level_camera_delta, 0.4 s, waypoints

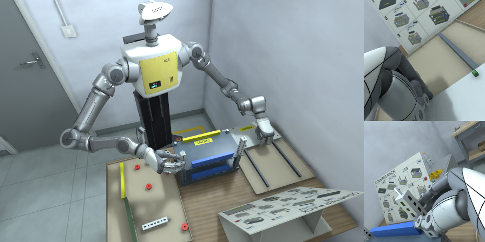R -24 669 438, 92 32 22, 26 -7 -96, 15, tips 17 40 136, 27 71 137, 8 70 139, -11 43 71. L 421 839 646, 6 98 -20, -27 21 94, 0, tips 22 -47 87, 19 -50 134, 7 -47 81, -11 -43 72. Base. Camera 871, -2 71 71, 100 2 0

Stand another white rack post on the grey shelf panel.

R500505500500500500496t498491500i500502500m500504500r500499500 L500500500500500500500t500500500i500499500m500500500r500500500 B500500500
